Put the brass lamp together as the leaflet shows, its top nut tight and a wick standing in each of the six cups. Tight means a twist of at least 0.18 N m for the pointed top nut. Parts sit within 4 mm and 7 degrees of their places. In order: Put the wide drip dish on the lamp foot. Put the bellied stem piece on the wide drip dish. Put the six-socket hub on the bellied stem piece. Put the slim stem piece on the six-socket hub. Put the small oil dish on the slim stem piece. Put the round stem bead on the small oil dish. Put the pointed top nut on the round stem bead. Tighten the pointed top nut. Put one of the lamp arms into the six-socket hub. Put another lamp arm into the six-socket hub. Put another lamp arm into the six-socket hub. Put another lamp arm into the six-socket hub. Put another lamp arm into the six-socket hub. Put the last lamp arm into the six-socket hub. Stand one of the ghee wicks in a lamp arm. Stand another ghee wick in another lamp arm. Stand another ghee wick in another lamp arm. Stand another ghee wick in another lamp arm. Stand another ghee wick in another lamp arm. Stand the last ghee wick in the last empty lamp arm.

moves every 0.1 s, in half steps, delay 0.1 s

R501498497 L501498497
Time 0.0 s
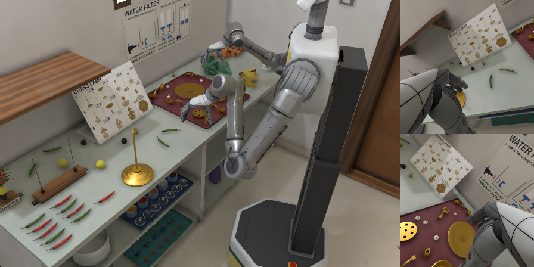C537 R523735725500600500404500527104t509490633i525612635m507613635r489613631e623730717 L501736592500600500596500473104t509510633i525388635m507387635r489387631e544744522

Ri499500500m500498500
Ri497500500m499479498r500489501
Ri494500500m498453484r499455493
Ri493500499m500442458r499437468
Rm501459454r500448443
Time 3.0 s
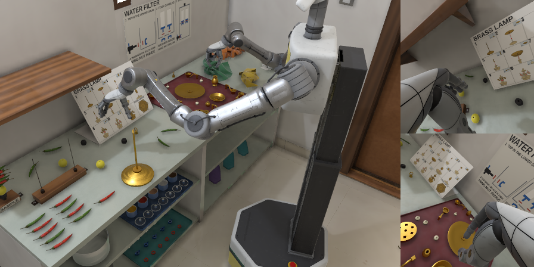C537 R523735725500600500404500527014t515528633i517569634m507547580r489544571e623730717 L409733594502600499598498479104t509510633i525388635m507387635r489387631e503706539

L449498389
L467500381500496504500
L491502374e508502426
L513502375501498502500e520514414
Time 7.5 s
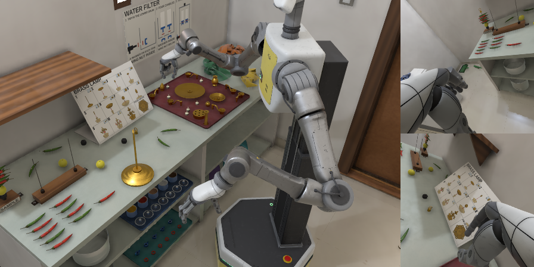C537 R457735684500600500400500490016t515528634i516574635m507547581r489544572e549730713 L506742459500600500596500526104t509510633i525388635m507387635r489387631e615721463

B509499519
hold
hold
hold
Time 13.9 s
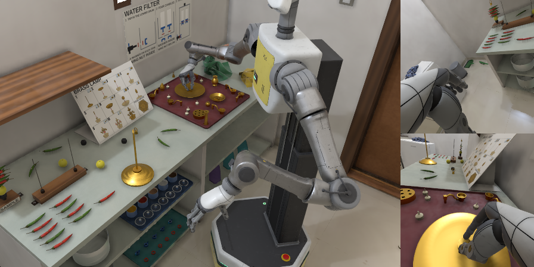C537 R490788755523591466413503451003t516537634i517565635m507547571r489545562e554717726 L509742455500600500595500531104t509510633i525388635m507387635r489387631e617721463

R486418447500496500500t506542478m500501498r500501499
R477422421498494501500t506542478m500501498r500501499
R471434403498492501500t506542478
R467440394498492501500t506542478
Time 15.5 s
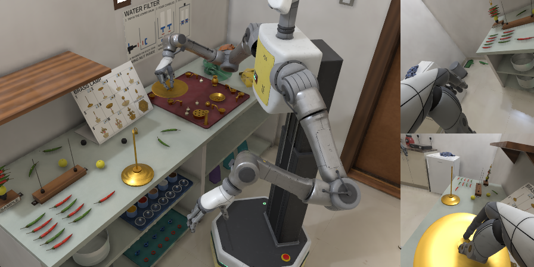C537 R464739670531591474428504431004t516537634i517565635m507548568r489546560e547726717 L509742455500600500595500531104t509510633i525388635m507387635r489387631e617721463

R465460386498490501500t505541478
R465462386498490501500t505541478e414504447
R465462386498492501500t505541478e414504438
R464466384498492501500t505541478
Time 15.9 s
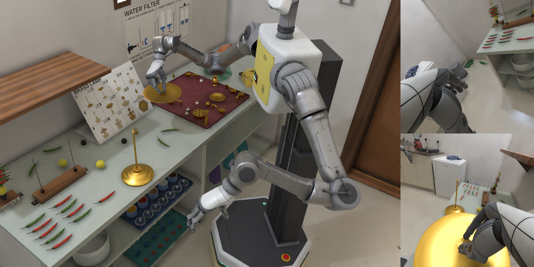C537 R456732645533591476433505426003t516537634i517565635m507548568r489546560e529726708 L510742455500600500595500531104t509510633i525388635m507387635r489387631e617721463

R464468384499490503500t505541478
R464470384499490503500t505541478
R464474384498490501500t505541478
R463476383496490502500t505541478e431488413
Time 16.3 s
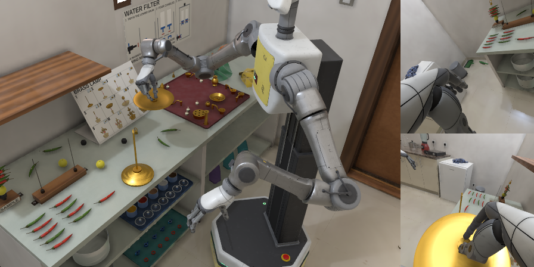C537 R448726619535591479439505421003t516537634i517565635m507548568r489546560e510724694 L510742455500600500595500531104t509510633i525388635m507387635r489387631e617721463

R463478383497492503500t505541478
R464482384499492503500t505541478
R464486384499492503500t505541478
R467490390499492503500t505541478
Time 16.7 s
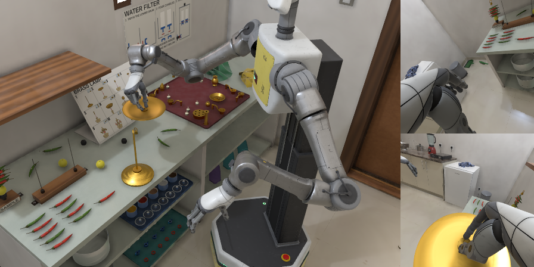C537 R440722593536591481445504416003t516537634i517565635m507548568r489546560e496719675 L510742455500600500595500531104t509510633i525388635m507387635r489387631e617721464

R468496398499494503500t505541478
R472504411t505541478
R478510429498500501500t505541478
R486518456t505541478
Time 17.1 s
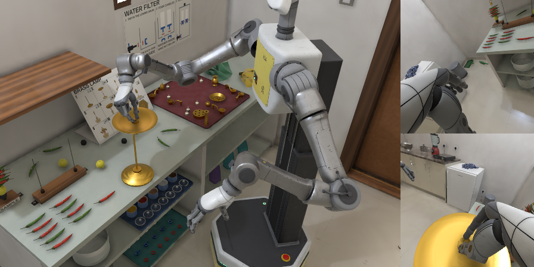C537 R433723569537591482449504414003t516537634i517565635m507548568r489546560e486712654 L510742455500600500595500531104t509510633i525388635m507387635r489387631e617721464

R493520479t505541478
R497514495t505541478
Rt505541478
Rt505541478
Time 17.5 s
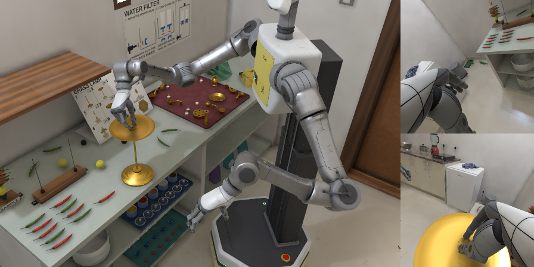C537 R432726565537591482449504414003t516537634i517565635m507548568r489546560e486713651 L510742455500600500595500531104t509510633i525388635m507387635r489387631e617721464

Rt505541478
Rt505541478
Rt505541478
R503496505t505541478
R503496507t505541478
Rt505541478
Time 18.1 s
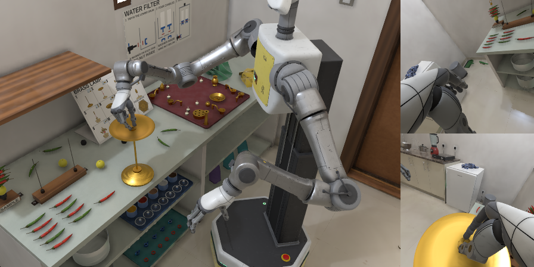C537 R432726566537591482449504414003t516537634i517565635m507548568r489546560e486713651 L510742455500600500595500531104t509510633i525388635m507387635r489387631e617721464

R503496503t505541478
Rt505541478
Rt505541478
R502498504498500501500t505541478
R503500507496500500500t505541478
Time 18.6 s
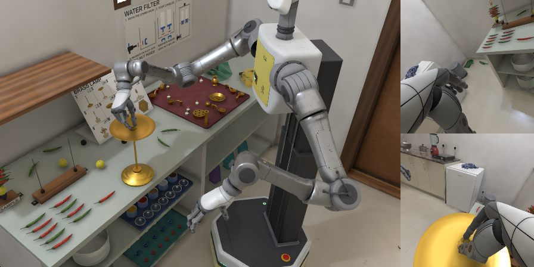C537 R432726566537591482449503414003t516537634i517565635m507548568r489546560e486713652 L510742455500600500595500531104t509510633i525388635m507387635r489387631e617721464

R505500506t505541478
R504500505t505541478
R503500503t505541478
R501500502t505541478
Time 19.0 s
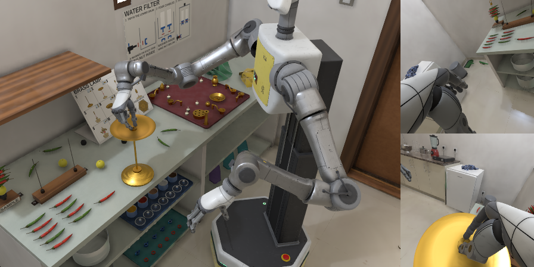C537 R433727567537591480449502414003t516537634i517565635m507548568r489546560e487714652 L510742455500600500595500531104t509510633i525388635m507387635r489387631e617721464

R501504502t505541478
R502508504t505541478
R503510503t505541478
R503510503t505541478
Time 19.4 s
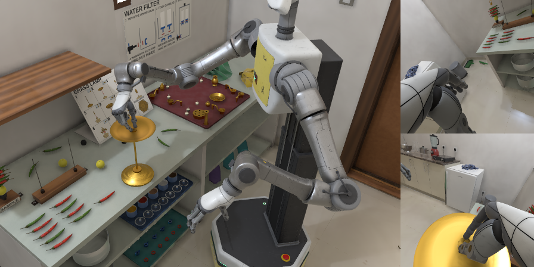C537 R433729566537591480449502414003t516537634i517566635m507548568r489546560e488715652 L510742455500600500595500531104t509510633i525388635m507387635r489387631e617721464

R502508504t505541478
Rt505541478
Rt505541478
Rt505541478
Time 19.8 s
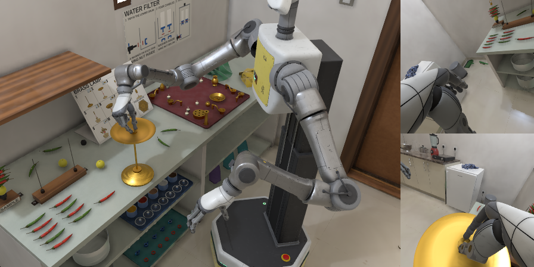C537 R433731566537591480449502414003t516537634i517566635m507548568r489546560e488716652 L510742455500600500595500531104t509510633i525388635m507387635r489387631e617721464

Rt505541478
R502506504t505541478
R502526504t505541478
R502544504t505541478
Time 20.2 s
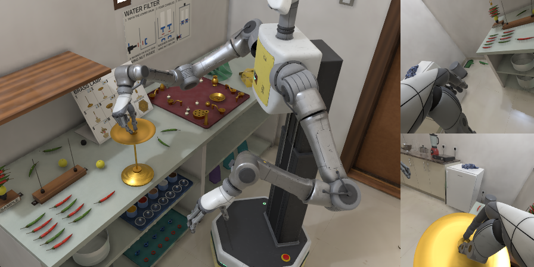C537 R433733566537591480449502414003t516537634i517566636m507548568r489546560e489716652 L510742455500600500595500531104t509510633i525388635m507387635r489387631e617721464

R502552504t505541478
R502556504t505541478
R502554504t505541478
R503554503t505541478
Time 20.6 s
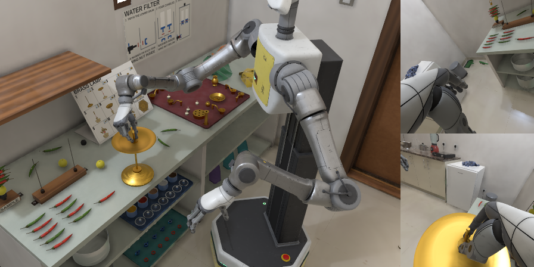C537 R432745566537591480449502414003t516538634i517566636m507548568r489546560e492720652 L510742455500600500595500531104t509510633i525388635m507387635r489387631e617721464

R503556503t505541478
R502556504t505541478
R502556504t505541478
R502554504t505541478
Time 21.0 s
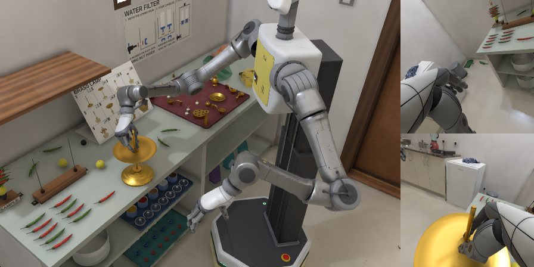C537 R432758566537591480449502414003t516538634i517566636m507548568r489546560e495723651 L510742455500600500595500531104t509510633i525388635m507387635r489387631e617721464

R502554504t505541478
R502554504t505541478
R502554504t505541478
R502554504499500503500t505541478
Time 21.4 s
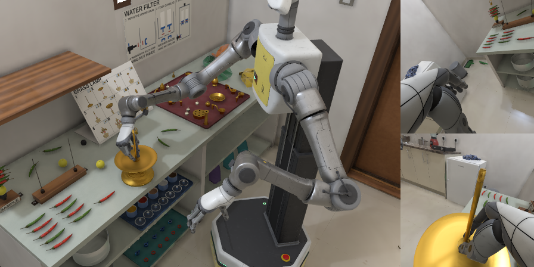C537 R432771566537591480449502414003t516538634i517566636m507548568r489546560e497726649 L510742455500600500595500531104t509510633i525388635m507387635r489387631e617721464

R503550503t505541478
R502540504t505541478
R502524504t505541478
R502510504t505541478
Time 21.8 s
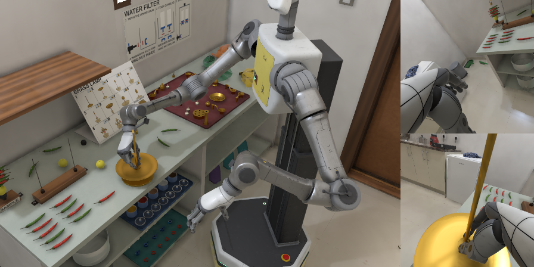C537 R433782566537591480449501414003t516538634i517566636m507548568r489546560e499728646 L510742455500600500595500531104t509510633i525388635m507387635r489387631e617721464

Rt505541478
Rt505541478
Rt505541478
Rt505541478
R501496502t505541478
Rt505541478
Rt505541478
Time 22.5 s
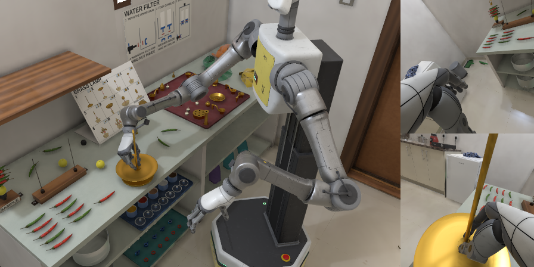C537 R432783566536591480449501414003t516537634i517566636m507548568r489546560e499728646 L510742455500600500595500531104t509510633i525388635m507387635r489387631e617721464

Rt505541478
Rt505541478
Rt505541478
Rt505541478
Rt505541478
Rt505540479i508461478
Rt503529487i505472486m500500502r500499503
Rt500507497i501491496m500499505r500497507
R503498503t499493500i499505500m499499511r500498507
Rt498492500i498506500m500499506r500499506
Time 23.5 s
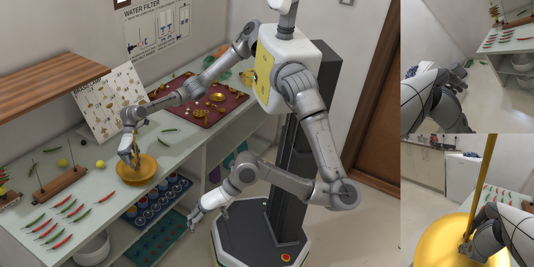C537 R432783566536591480449501414003t516537634i518566635m507548570r489545563e499728646 L510742455500600500595500531104t509510633i525388635m507387635r489387631e617721464

Rt499491500i499507500m500500503r500500505
R501498502t499496500i499503500m500500502
Ri500501500
R499494503m500500502
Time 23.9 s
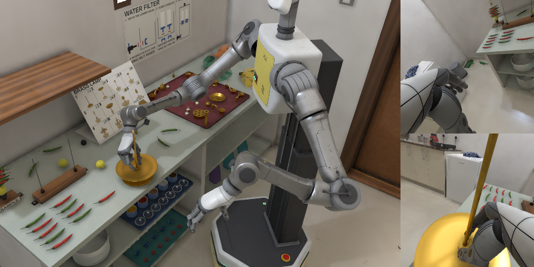C537 R432783567536591480449501414015t515529634i516572635m507547577r489544571e499728646 L510742455500600500595500531104t509510633i525388635m507387635r489387631e617721464

R493480508t500501500i500499500m500500502
R483466515
R470460521
R462460527
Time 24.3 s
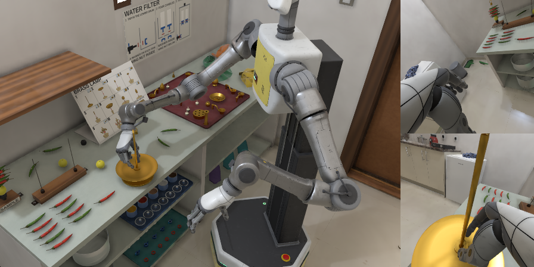C537 R430779568536591480449501414014t515529634i516572635m507547579r489544571e497726647 L510742455500600500595500531104t509510633i525388635m507387635r489387631e617721464

R463466524
R472478520
R487488510
hold
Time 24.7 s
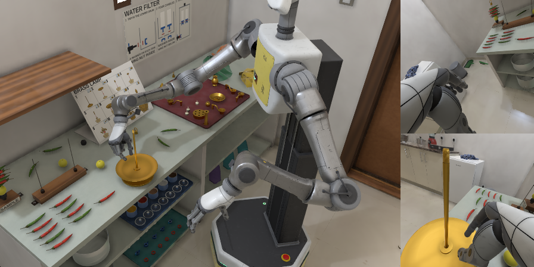C537 R422772572537591480449501414013t515530634i516572635m507547580r489544571e492720647 L509742455500600500595500531104t509510633i525388635m507387635r489387631e617721464

R502496504
R502498504
hold
Rt500499500i500501500
R509496516500502500500t499495500i500505500
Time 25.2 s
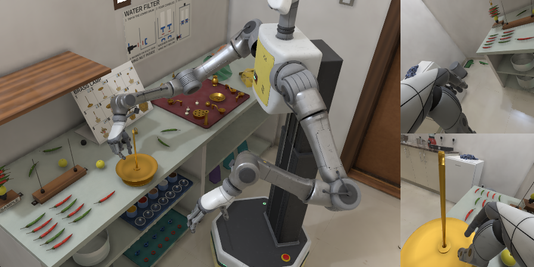C537 R422772573536591480449501414013t515530634i516572635m507547580r489544571e491719647 L510742455500600500595500531104t509510633i525388635m507387635r489387631e617721464

R521494536499506498500t499492500i500508500
R534492564497510499500t498490500i500510500
R546490586497514497500
R555490600496516495500
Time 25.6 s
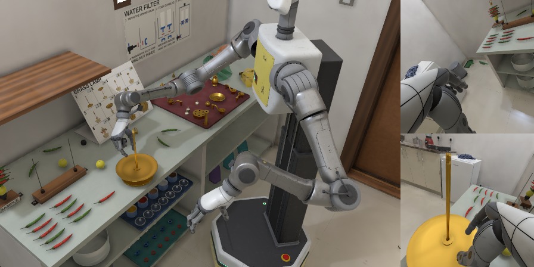C537 R425771580536591478445501417025t514522634i516580635m507547580r489544571e496725656 L509742455500600500595500531104t509510633i525388635m507387635r489387631e617721464

R558490607497516495500
R562490610497518495500
R562490610496518495500
R560492611496516495500
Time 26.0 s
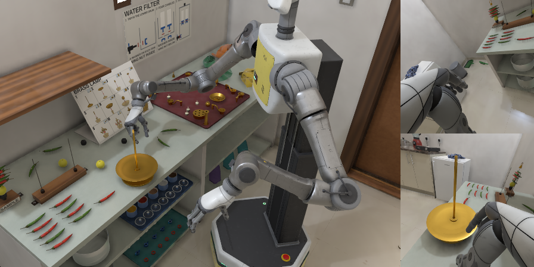C537 R437769603534590471434501425030t513518634i516583635m507547580r489544571e513734678 L510742455500600500595500531104t509510633i525388635m507387635r489387631e617721464

R561492613496516495500
R561492613496518495500
R560494611497518495500
R560494611497516495500e588494563
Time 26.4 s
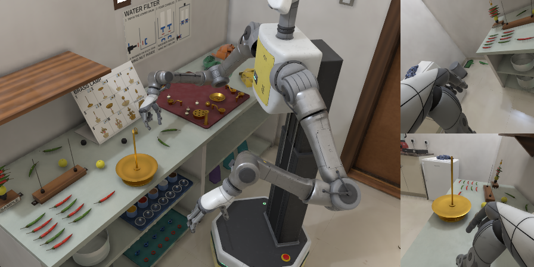C537 R452767630530588463423500436030t513518634i516584635m507547580r489544571e537736700 L510742455500600500595500531104t509510633i525388635m507387635r489387631e617721464

R560494611496516495500
R560496611496518495500
R561496613497518497500
R563496612497518497500
